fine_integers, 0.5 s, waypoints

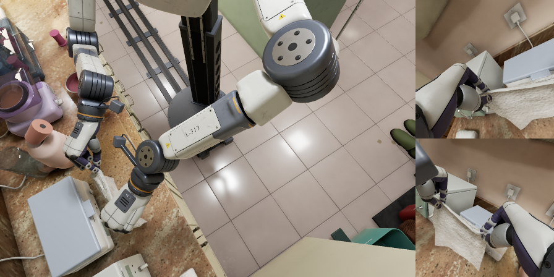R 617 -5 206, 46 30 -84, 88 -27 38, 0, tips 6 42 123, 18 48 125, 6 45 63, -10 43 56, -22 42 51. L 709 120 208, 37 -12 -92, -88 27 -39, 0, tips 15 -37 125, 17 -54 126, 6 -45 63, -10 -43 56, -22 -41 51. Base. Camera 633 346 817, -31 -15 -94, -36 93 -3
61738,-490,20649,23030,18581,8799,0,620,4242,12330,1750,4803,12463,623,4478,6265,-1001,4274,5606,-2199,4213,5090,70869,11985,20764,-16994,23120,-4680,0,1482,-3748,12462,1747,-5366,12632,607,-4479,6307,-1003,-4282,5604,-2161,-4147,5079,0,0,0

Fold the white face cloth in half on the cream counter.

62318,-1347,21212,23089,18599,8735,16,1636,5296,12039,1981,3607,12009,624,4480,6257,-1016,4296,5588,-2165,4217,5100,71586,11175,21394,-17023,23140,-4633,0,1583,-4989,12026,1886,-3790,12067,607,-4481,6298,-1016,-4309,5587,-2091,-4065,5149,0,-5,-2
